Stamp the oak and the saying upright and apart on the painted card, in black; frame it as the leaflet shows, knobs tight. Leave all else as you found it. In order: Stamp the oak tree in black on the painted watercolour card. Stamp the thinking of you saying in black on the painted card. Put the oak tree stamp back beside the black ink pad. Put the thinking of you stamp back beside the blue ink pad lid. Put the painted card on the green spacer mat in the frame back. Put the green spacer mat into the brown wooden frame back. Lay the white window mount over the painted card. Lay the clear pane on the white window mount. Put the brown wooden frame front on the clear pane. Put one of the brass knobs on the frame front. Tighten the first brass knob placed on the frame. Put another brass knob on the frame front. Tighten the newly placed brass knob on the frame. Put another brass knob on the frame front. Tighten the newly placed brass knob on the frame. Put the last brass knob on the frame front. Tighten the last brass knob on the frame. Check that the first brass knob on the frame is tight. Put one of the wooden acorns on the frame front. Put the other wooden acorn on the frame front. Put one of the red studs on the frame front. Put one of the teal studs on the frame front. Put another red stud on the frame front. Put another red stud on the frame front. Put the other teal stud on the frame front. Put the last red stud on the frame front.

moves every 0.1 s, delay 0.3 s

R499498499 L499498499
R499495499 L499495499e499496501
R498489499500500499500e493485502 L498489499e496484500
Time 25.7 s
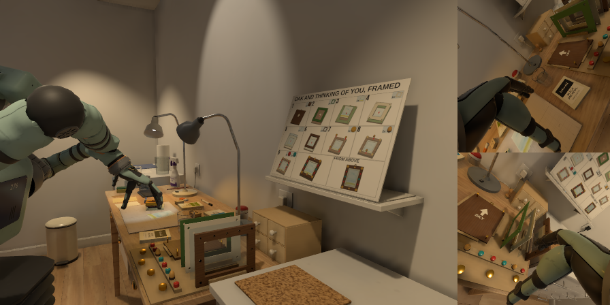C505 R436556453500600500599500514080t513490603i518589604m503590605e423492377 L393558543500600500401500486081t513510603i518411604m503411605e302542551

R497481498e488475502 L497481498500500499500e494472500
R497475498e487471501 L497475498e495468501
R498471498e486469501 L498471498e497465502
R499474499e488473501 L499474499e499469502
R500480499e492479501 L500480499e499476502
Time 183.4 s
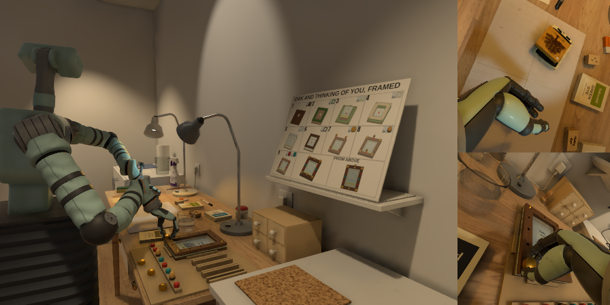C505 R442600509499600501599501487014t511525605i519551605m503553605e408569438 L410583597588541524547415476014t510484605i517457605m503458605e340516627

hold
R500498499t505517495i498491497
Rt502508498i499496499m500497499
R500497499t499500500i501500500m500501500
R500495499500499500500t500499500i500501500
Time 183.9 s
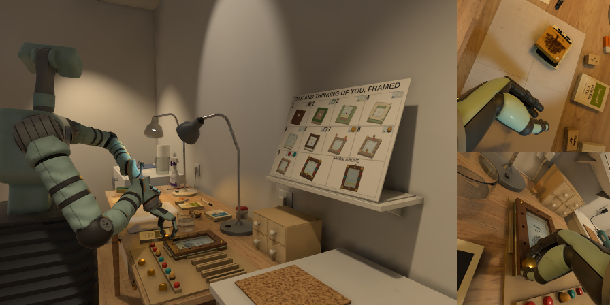C505 R442600508500600500599500483014t512525605i519551605m503552605e408570439 L410583596588541524547415476014t510484605i517457605m503458605e340516627

R500491499500491500500t500499500i500502500m500502500e513491491
R500487499500480499500t500499500i500502500m500502500e526480479
R499489498500467500500t500497500i500503500m500504500
R499494499500456501500t500495499i500506500m500505500
R499497499500451501500t500496499i499506500
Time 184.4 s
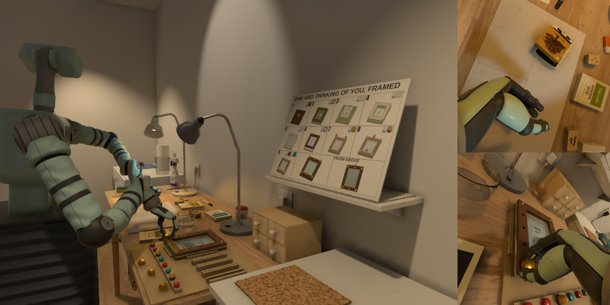C505 R442598508500600500600500493019t512522605i519553606m503554605e413566435 L410583597588541524547415476014t510484605i517457605m503458605e340516627

R499498498500450501500m500503500
R498498499501450501500i499502500
R499498499501454501500t501500500
R500497499501472501500i499500500
R500497499501490501500
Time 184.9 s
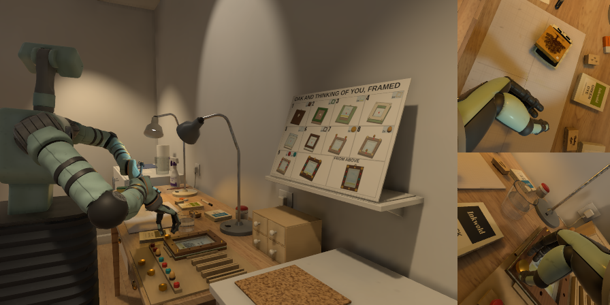C505 R442596508501600499571501571029t512518604i519560606m503560605e428543417 L410583596588541524547415476014t510484605i517457605m503458605e340516627

hold
R499499500
R499500500t500502500i500496500m500497500
R500505500t500508500i500494500m500492500
R500510501501500500500t500511500i500494500m500490500
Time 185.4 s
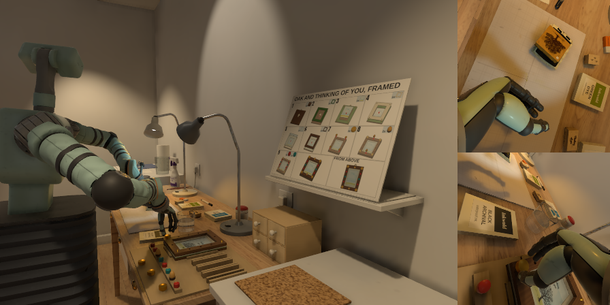C505 R442595508500600500542500591029t513518604i518560606m503560605e431536414 L410583596588541524547415476014t510484605i517457605m503458605e340516627

R499509501i500494500m500495500e500503503
R499505500t500499500m500498500e501501503
Rt501510496i500492497m500497498
Rt502522492i499486494m501493497
Rt503530487i499481492m501491496
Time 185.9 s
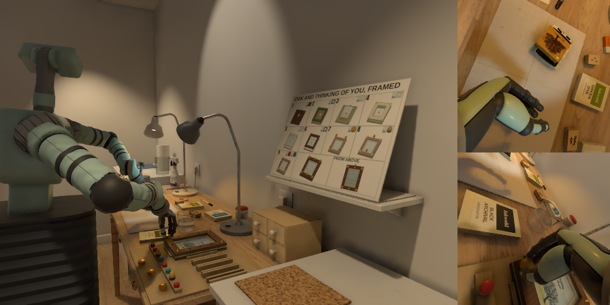C505 R442599509500600501542499591017t513523605i518554606m503553605e431538415 L410583596588541524547415476014t510484605i517457605m503458605e340516627

Ri499482493
Rt504529487i499481493m500492497
Ri499481492
hold
R500498500500503500500
R500498500500517500500
